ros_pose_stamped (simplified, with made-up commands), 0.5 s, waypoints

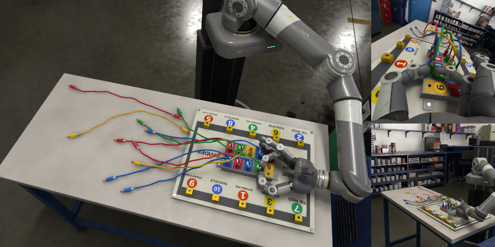R 573 -78 60, -50 -84 -21, -86 45 24, 8, tips 0 -19 160, 30 96 176, 0 12 161, -30 96 176. Base. Camera 910 -409 919, -55 12 -83, 22 97 0
pose: {position: {x: 0.5732, y: -0.0778, z: 0.0601}, orientation: {x: 0.467, y: -0.623, z: 0.241, w: 0.580}}
gripper: {position: 0.0078}
thumb: {thumb_x: 0.0000, thumb_y: -0.0191, thumb_z: 0.1603}
index: {index_x: 0.0303, index_y: 0.0958, index_z: 0.1756}
middle: {middle_x: 0.0000, middle_y: 0.0120, middle_z: 0.1609}
ring: {ring_x: -0.0303, ring_y: 0.0963, ring_z: 0.1760}
base: {forward: 0.0000, left: 0.0000, turn_left: 0.000}

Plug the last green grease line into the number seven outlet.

pose: {position: {x: 0.5702, y: -0.0795, z: 0.0703}, orientation: {x: 0.468, y: -0.623, z: 0.240, w: 0.580}}
gripper: {position: 0.0145}
thumb: {thumb_x: 0.0000, thumb_y: -0.0199, thumb_z: 0.1584}
index: {index_x: 0.0303, index_y: 0.1185, index_z: 0.1613}
middle: {middle_x: 0.0000, middle_y: 0.0180, middle_z: 0.1599}
ring: {ring_x: -0.0303, ring_y: 0.1182, ring_z: 0.1626}
base: {forward: 0.0001, left: 0.0000, turn_left: -0.001}
